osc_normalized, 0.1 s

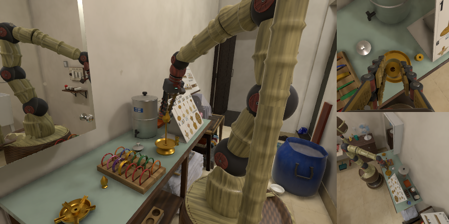R 406 -235 248, 33 -18 -93, -53 -85 -3, 26. Base. Camera 8 547 501, 42 -86 -29, -89 -45 2

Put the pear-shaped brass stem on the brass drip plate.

[0.001, -0.004, -0.078, 0.000, 0.000, 0.000, 0.75, 0.000, 0.000, 0.000]
